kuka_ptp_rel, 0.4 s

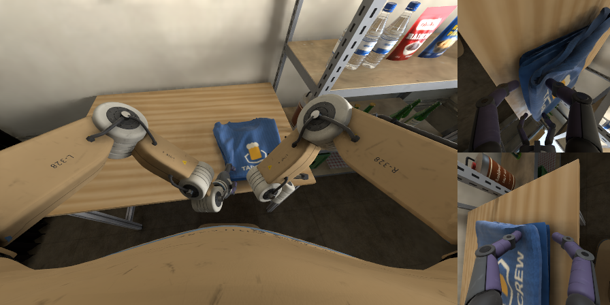R joints 79 -13 -147 98 -84 -40 45, 379 -234 55, 60 -38 -70, -78 -10 -62, 51, tips 0 -28 146, 0 40 147. L joints 73 -6 -130 100 -31 -65 -4, 345 -22 58, 61 -34 -72, 78 11 61, 44, tips 0 28 146, 0 -33 146. Torso joints 592. Base. Head 0 57. Camera 86 0 648, 54 0 -84, 0 -100 0

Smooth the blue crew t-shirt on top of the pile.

R: PTP_REL {A1 0.08, A2 0.07, A3 0.00, A4 0.62, A5 -0.46, A6 -0.11, A7 0.71}
R: GRIP(56.5)
R: SET_thumb({thumb_x 0.0, thumb_y -7.5, thumb_z 0.0})
R: SET_index({index_x 0.0, index_y -1.9, index_z -0.1})
L: PTP_REL {A1 -0.09, A2 0.32, A3 0.47, A4 0.68, A5 -0.67, A6 -0.57, A7 0.15}
L: GRIP(57.4)
L: SET_thumb({thumb_x 0.0, thumb_y 7.6, thumb_z 0.0})
L: SET_index({index_x 0.0, index_y 6.1, index_z 0.4})
